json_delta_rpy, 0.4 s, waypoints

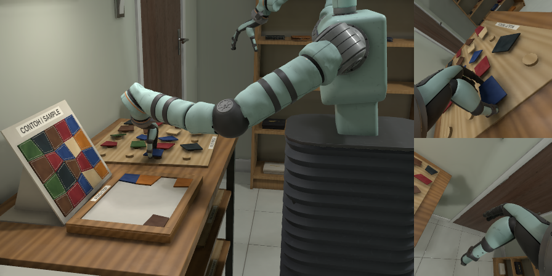R 361 -377 274, 0 0 -100, 91 -42 0, 81, tips 13 -10 103, 18 89 104, 3 90 105. L 563 147 31, 0 0 -100, -11 99 0, 33, tips 13 -9 105, 13 -73 106, 5 -37 59. Base. Camera 146 1393 486, 19 -93 -30, -98 -20 0

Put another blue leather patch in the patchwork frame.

{"right": {"position": {"x": 0.0, "y": -0.1, "z": 0.0}}, "left": {"position": {"x": -23.4, "y": 47.7, "z": 39.8}, "rotation": {"roll": 0.8, "pitch": -4.6, "yaw": -1.3}, "grip": 0.23, "thumb": {"thumb_x": 0.1, "thumb_y": -6.6, "thumb_z": -0.1}, "index": {"index_x": 0.0, "index_y": 7.0, "index_z": 0.0}, "middle": {"middle_x": 0.0, "middle_y": -0.1, "middle_z": -4.1}}, "base": {"forward": -0.3, "left": -0.7, "turn_left": 0.0}}
